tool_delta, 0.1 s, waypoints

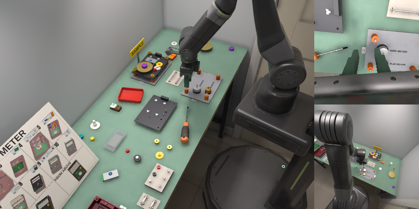R 94 848 919, 0 100 1, 31 -1 95, 31. Base. Camera 947, -4 73 68, 100 5 0

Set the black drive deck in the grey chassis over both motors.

R579452504500499517493 B500500500
